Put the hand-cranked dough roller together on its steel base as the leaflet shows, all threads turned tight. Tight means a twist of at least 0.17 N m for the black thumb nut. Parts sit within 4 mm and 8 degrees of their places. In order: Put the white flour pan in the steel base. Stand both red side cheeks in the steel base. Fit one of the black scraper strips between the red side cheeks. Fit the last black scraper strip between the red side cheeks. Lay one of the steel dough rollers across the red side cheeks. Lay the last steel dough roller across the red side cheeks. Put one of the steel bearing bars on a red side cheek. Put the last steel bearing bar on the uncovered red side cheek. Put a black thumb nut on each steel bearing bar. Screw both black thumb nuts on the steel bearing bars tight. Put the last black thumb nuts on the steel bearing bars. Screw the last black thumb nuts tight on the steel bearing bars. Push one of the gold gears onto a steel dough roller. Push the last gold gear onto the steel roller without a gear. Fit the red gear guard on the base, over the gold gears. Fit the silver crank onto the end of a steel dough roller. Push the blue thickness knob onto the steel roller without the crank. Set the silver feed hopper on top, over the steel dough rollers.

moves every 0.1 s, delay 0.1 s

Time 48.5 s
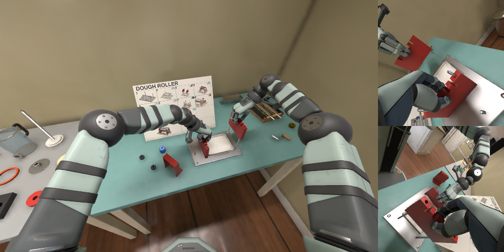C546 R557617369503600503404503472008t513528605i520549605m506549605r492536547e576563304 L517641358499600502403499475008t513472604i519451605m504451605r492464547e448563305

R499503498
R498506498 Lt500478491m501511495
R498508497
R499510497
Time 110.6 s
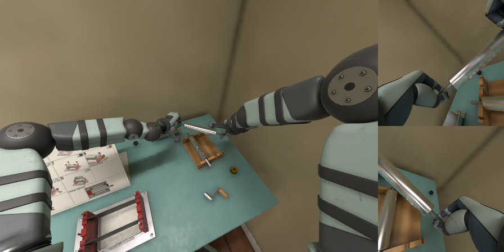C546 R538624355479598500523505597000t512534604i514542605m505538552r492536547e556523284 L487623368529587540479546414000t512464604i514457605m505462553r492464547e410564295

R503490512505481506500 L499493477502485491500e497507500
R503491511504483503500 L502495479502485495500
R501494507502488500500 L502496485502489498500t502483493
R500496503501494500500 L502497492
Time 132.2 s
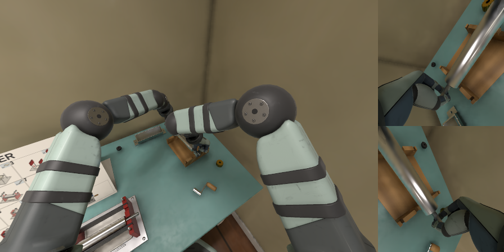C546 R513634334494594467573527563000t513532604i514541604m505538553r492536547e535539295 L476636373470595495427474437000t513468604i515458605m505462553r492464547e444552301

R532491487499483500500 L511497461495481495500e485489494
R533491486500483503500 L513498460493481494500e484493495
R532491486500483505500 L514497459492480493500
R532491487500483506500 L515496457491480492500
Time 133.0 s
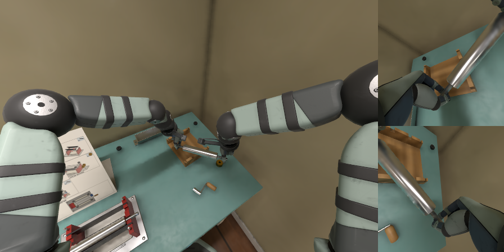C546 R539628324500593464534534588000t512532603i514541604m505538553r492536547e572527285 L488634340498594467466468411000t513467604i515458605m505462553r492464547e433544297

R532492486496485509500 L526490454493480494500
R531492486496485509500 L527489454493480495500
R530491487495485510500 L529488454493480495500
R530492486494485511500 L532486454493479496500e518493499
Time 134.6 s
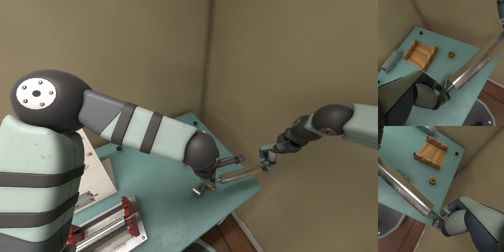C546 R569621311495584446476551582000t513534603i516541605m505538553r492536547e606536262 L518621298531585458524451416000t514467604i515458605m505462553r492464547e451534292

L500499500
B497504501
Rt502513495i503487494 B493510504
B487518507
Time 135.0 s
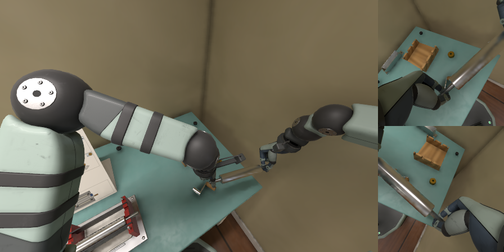C546 R568621311495584446476551582000t512534603i514541604m505538553r492536547e605536261 L518621297531585458524451416000t514467604i515458605m505462553r492464547e450534290

B482526511
B476533513
B472539516
B467545518
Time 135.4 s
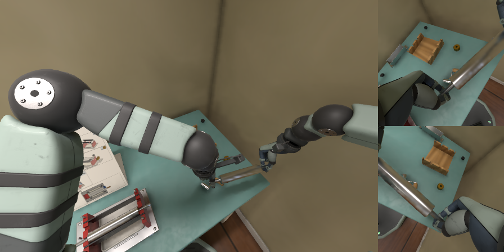C546 R568621311495584446476551582000t512534603i514541604m505538553r492536547e603536260 L518620297531585458524451416000t514467604i515458605m505462553r492464547e448534289

B464549520
B461552521
B460556522
B458558523
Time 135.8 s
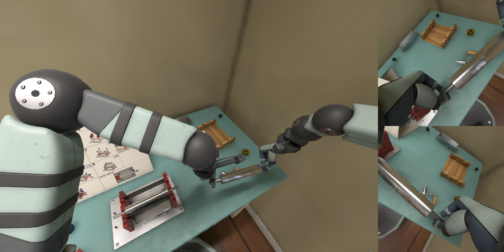C546 R568621311495584446476551582000t512534603i514541604m505538553r492536547e603536260 L518620297531585458524451416000t514467604i515458605m505462553r492464547e447534289

Lt504485494 B457559524
B456559524
B458557523
B459555522
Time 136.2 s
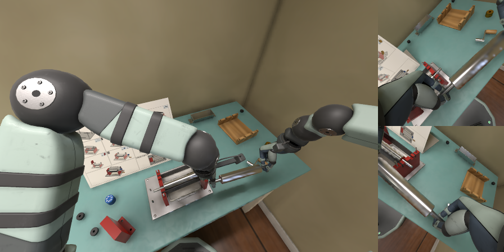C546 R569621311495584446476551582000t512534603i514541604m505538553r492536547e604536261 L519620298531585458524451416000t514467604i515458605m505462553r492464547e449534289

B462552521
R499499499 B465548519
B469543518
B473538516
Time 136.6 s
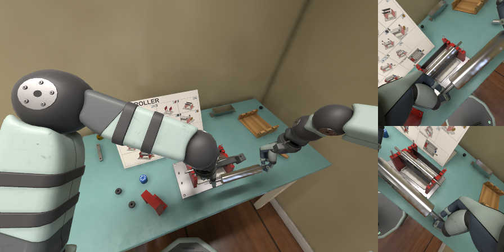C546 R569621312495584446476551582000t512534603i514541604m505538553r492536547e605536262 L519620298531585458524451416000t514467604i515458605m505462553r492464547e450534290

B478531513
B482524509
B487517506
B494509503
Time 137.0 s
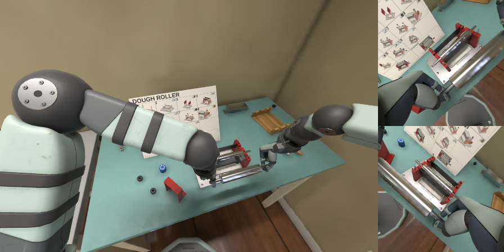C546 R569621312495584446476551582000t512534603i514541604m505538553r492536547e607536262 L519620298531585458523451416000t514467604i515458605m505462553r492464547e452534292

hold
hold
hold
hold
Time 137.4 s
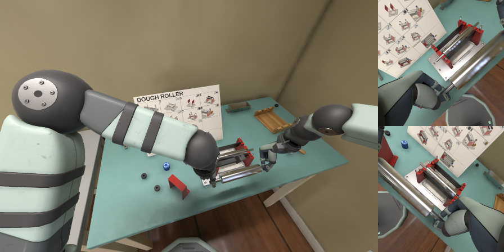C546 R569621312495584446476551582000t512534603i514541604m505538553r492536547e606536262 L518621298531585458524450416000t514467604i515458605m505462553r492464547e451534292

hold
hold
hold
hold
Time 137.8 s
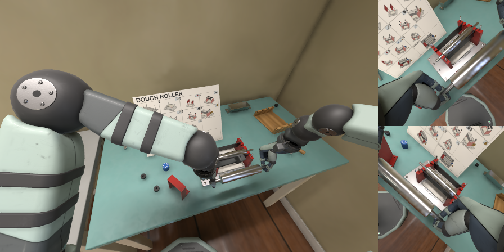C546 R569621311495584446476551582000t512534603i514541604m505538553r492536547e607536262 L518620298531585458524451416000t514467604i515458605m505462553r492464547e452534292

Lt505485494
hold
R499499500 L499499500
R499501509 L499501510
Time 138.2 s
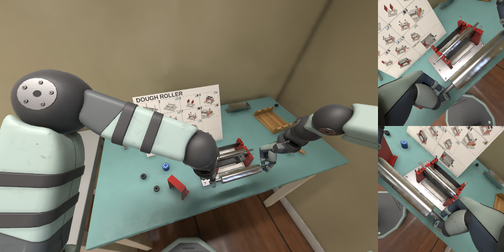C546 R569621311495584446476551582000t512534603i514541604m505538553r492536547e606536262 L518621298531585458524451416000t514467604i515458605m505462553r492464547e451534292

R500502521 L500503522
R500504533 L500504533
R499504539 L499505539
R498504541 L498505540
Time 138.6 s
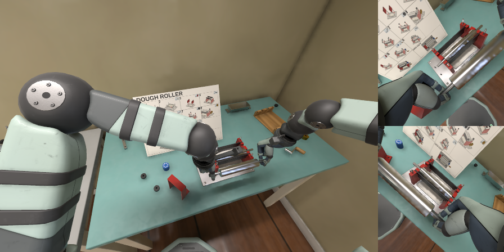C546 R569623322495584446476552582000t512534603i514541604m505538553r492536547e600536273 L519622308531585458523450416000t515467604i515458605m505462553r492464547e452537294

R498503540501499500500 L498504540
R498505539 L498505539
R498507538 L498507538501499500500
R498510535 L499510535
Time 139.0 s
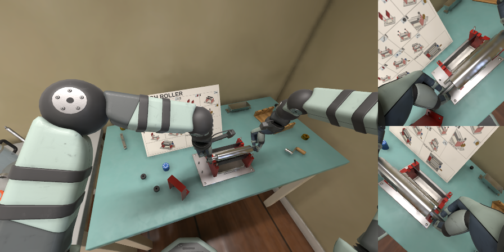C546 R569625339495584446475551582000t512534603i514541604m505538553r492536547e591539285 L518625325531585458524450416000t515467604i515458605m505462553r492464547e455541296

R499513530 L499513530
R499515517 L499515517
R499514506 L499515506
R499508499 L498509499
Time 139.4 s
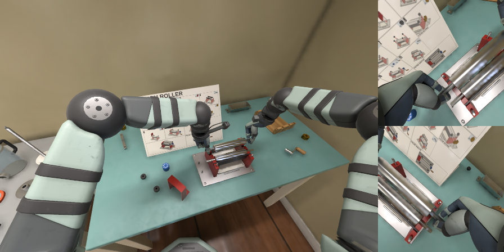C546 R569631349495584446475552582000t512534603i514541604m505538553r492536547e586545291 L518631335531585458524450417000t515466604i515458605m505462553r492464547e458547298

hold
hold
L499499499
R499499499
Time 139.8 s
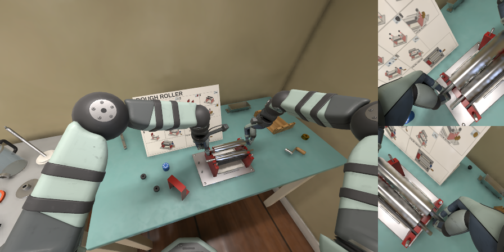C546 R569633350495584446475551582000t512534603i514541604m505538553r492536547e586546292 L518633336531586459524451416000t515466604i515458605m505462553r492464547e458547299

hold
hold
hold
Lt503485493
hold
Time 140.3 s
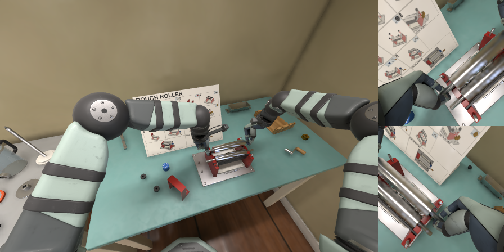C546 R569633350495584446475551582000t512534603i514541604m505538553r492536547e586546292 L518633336531586459524451416000t515466603i515458605m505462553r492464547e458547299

R498498498 L498498499i501514494
R497498498
L498499499
Li501516493
hold
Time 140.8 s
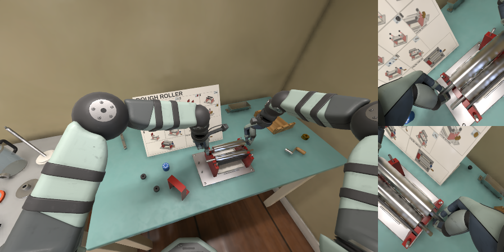C546 R568633349495584446475551582000t512534603i514541604m505538553r492536547e586546292 L518633336531586459524451416000t515466603i516458605m505462553r492464547e458547299

hold
R499500498 L499500498t504485494
R499502498 L499503497
R499504498 L499504497
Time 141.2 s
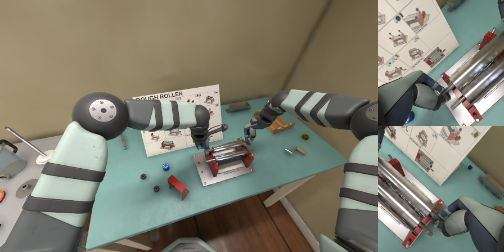C546 R568633349495584446475551582000t512534603i514541604m505538553r492536547e586546292 L518633336531586459524451416000t515467603i515458605m505462553r492464547e458548299

R499504498 L499504497500499500500
R499503498 L499503498
R499503498 L499503498
R499504498 L499504499
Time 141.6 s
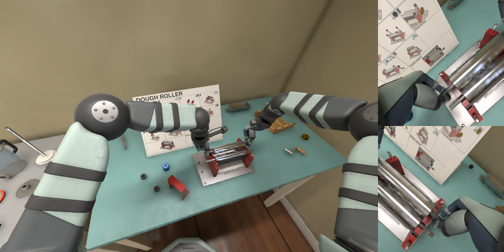C546 R568636349495584446475551582000t512534603i514541604m505538553r492536547e587547293 L518636335531586459525451417000t515467604i515458605m505462553r492464547e458549299

R498506499 L499506499
L499504499
hold
R499498498
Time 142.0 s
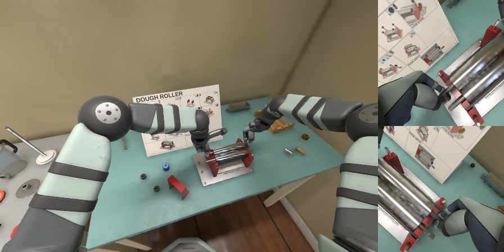C546 R568638349495584446475551582000t512534603i514541604m505538553r492536547e586548293 L518638335531585459525451417000t515467604i515458605m505462553r492464547e459550300

hold
hold
hold
R499500498 L498500500500501500500
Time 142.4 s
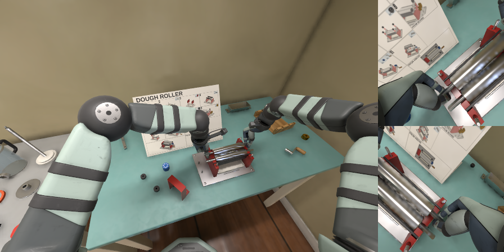C546 R568638349495584446475551582000t512534603i514541604m505538553r492536547e587548293 L518638335532586459525451417000t515467604i515459605m505462553r492464547e458550300

R498502498 L498502500
R498503498 L499504499500501500500
R499503499 L499504499
R499504499 L499504499t503484493i501514493
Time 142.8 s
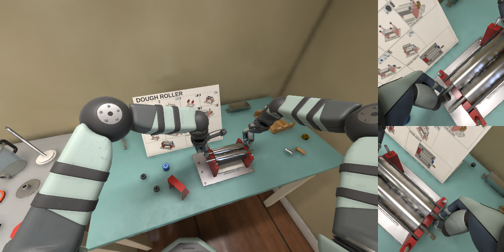C546 R568639349495584446475551582000t512534603i514541604m505538553r492536547e587549294 L517639335531585458524451416000t515467604i515459605m505462553r492464547e459551300

R499504498 L499505499
R499502498 Li501514494
hold
Lt501486494i501514493
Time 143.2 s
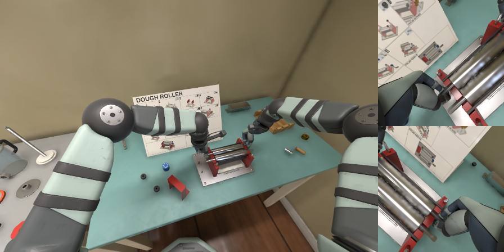C546 R568641349495584447475551582000t512534603i514541604m505538553r492536547e587550294 L517641336531586458524451416000t515467603i516458605m505462553r492464547e459552301

Lt501486495
hold
Lt500485495i502513494
hold
Lt501485494
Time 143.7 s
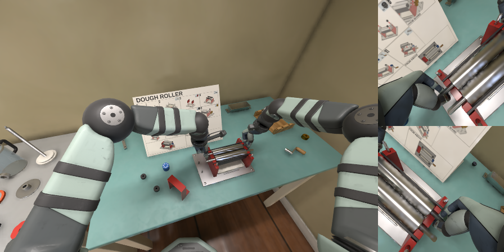C546 R568641349495584446475551582000t512534603i514541604m505538553r492536547e587550294 L518641336531585458524451416000t513467604i515459605m505462553r492464547e459552301

R499500499t502509497i502490496 L499500498t501489496i502510496
Rt501503499i501497499 Lt500496499i500504499
R499499499500501500500t500499500i500501500 Lt500501500i499500500
R499499499 L499500499
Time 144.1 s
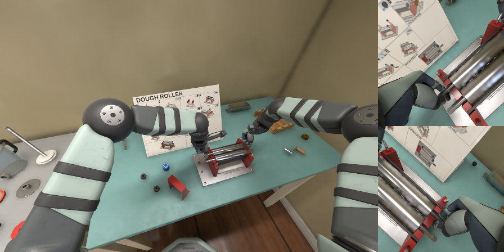C546 R568641349495584446476551582000t511533603i515542605m505538553r492536547e587550294 L518641336531586458524451416000t513468604i515458605m505462553r492464547e459552301

Rt500499500i499501500 Lt500501499i499500499
Rt501497500i499505500m500499503r500499502 Li500499499
Rt501493501i499510501m500500504r500499504 Lt500502500i499497499
Rm500499506r500498506 Lt500507500i499489498m500501503r500501502
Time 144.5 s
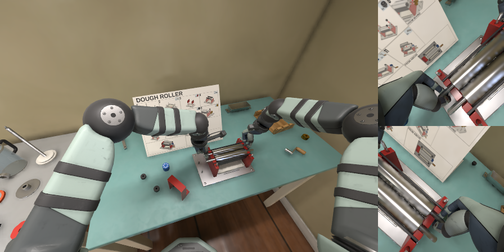C546 R568641349495584446476551582000t512530604i514546605m505537555r492535549e587550294 L518641335531585458524451416000t513470604i514458605m505462553r492464547e459552300

Rm500500504r500499505 Lt500512501i498483499m500500505r500501504
Ri499503500m500501503r500499504 Lt500513500i499483500m500501506r500500505
Ri499502500m500500502r500500503 Lt500512500i499486501m500500504r500501505
Rm500500502 Lt500512500i500491501r500501504
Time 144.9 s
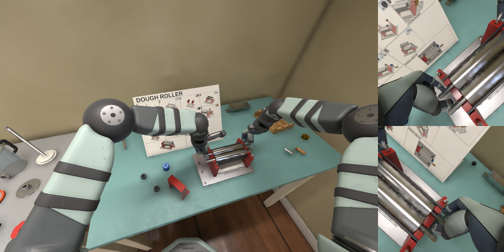C546 R568641349495584446476551582007t512525604i513553605m505538560r492533554e587550294 L517641336531586458524451416016t513480604i513440604m506463559r492465551e459552301

Lt499512501m500500503r500501504
Rm500500501 Lt499512501
Rm500500501 Lt499513500
Lt499513500m500500501
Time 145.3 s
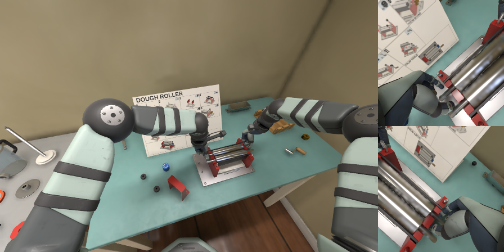C546 R568641349495584446476551582008t512525604i513554606m505537561r492534555e587550294 L517641336531586459524451416022t513483604i513435605m506463562r492466555e459552300

R501498498 L499498496t499514500
R509498500m500499501 L490498493t499515500
R518496503 L482496490t498516500e480498502
R518486503 L480486490t497516500
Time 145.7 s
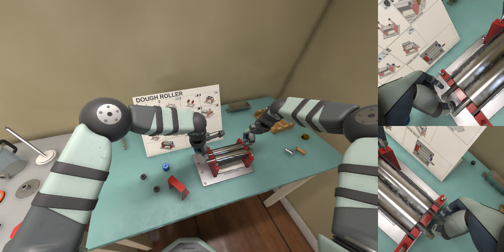C546 R572641350495584446476551582007t512525604i513554606m505537562r492534555e587550293 L514641335531586459524451416024t516486604i513435605m505463562r492466555e455551300

R511472501501499500500 L483474491t496516499
R502461495505500499500 L482463498502503499500t499500500
R494455490509500498500e512473475 L479458503504505499500t500491500
R487446484514501498500 L472451508506508499500t501488501
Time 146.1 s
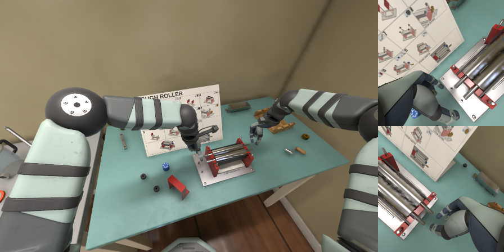C546 R574627349496588452476546586007t512525604i513554606m505536563r492534555e590542287 L507627334530586460520453414034t512496604i513435605m505463562r492466555e446542297

R483439480517501497500 L468446509507510498500
R481435477519501497500 L464443510508511498500t500495500
R480436477519501497500 L463444510508512498500
R481439479519501498500 L459448513508513499500
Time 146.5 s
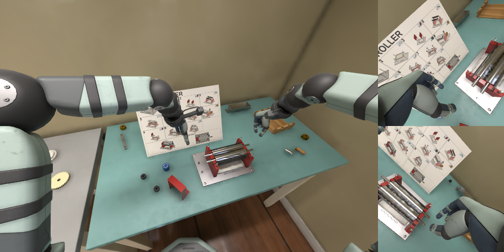C546 R568602342499597477479523595007t512525604i513554606m505536563r492534555e598529267 L493605339527590465505462408026t513487604i513435605m505463562r492466555e432531288

R482443481518501498500e512493464 L454455516509515499500
R486454484514501498500e512502477 L447466518511518499500
R490468488509500499500e509504488 L443477519512520499500
R494483494505500499500e504502495 L439487521512521500500
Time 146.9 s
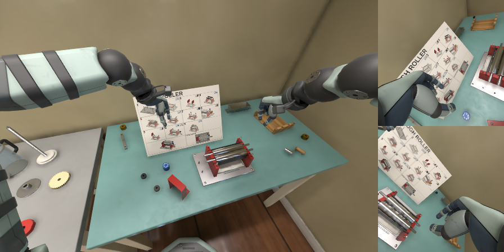C546 R562583337500600498480502598007t512525604i513554606m505536563r492534555e603528256 L472590347521594473482476405025t512487604i513435605m505463562r492466555e418528279

L438495521512522500500
L438501521512523501500
L439505520511523502500
L441514519510522503500
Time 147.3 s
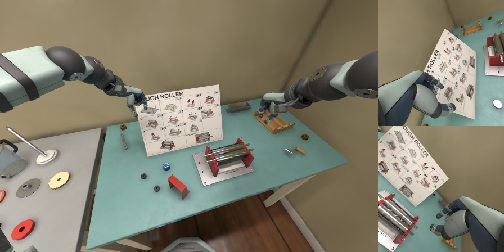C546 R562581336501600499480501598007t512525604i513554606m505536563r492534555e603528255 L446590356513598483452491413025t512487604i513435605m505463562r492466555e407533275

L445524518509521503500
L452538516508518503500
L459548513507515502500
R500499499 L466555511506513502500
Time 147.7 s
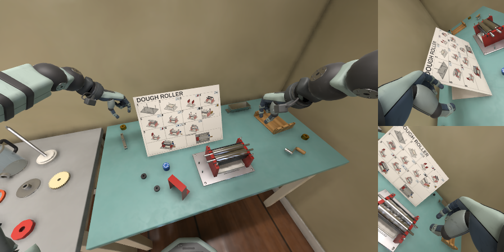C546 R562581336501600499480501598007t512525604i513554606m505536563r492534555e603528255 L425605363506599492431498428025t512487604i513435605m505463562r492466555e402543280

L470558509505512502500
L472558509504511503500
L473558508504510503500
L474556508504510502500
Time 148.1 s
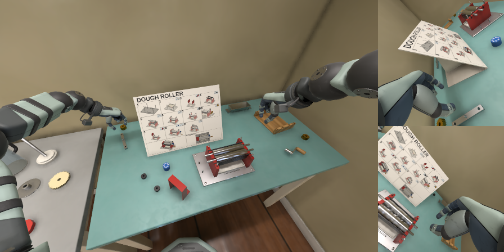C546 R562581336501600499480501598007t512525604i513554606m505536563r492534555e603528255 L413629367501600497420499440025t512487604i513435605m505463562r492466555e401558288

L477552507503509502500
L485541504502506502500
L495529500
L500514499501500500500
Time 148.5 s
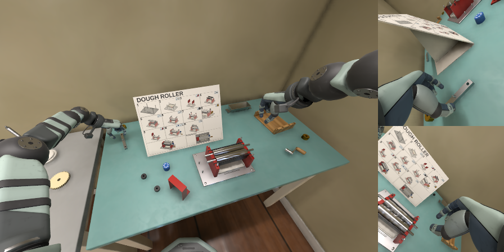C546 R562581336501600499480501598007t512525604i513554606m505536563r492534555e604528254 L406647369499600500414499448025t512487604i513435605m505463562r492466555e404574293

hold
hold
hold
hold
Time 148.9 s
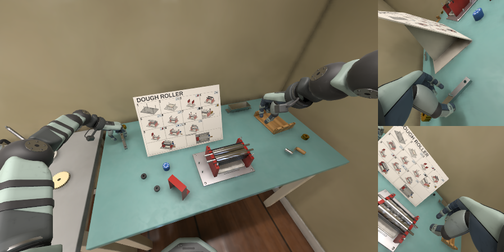C546 R562581336501600499480501598007t512525604i513554606m505536563r492534555e603528255 L406648370499600500415500448025t512487604i513435605m505463562r492466555e403576293

hold
hold
R502500499 L502499498
hold
hold
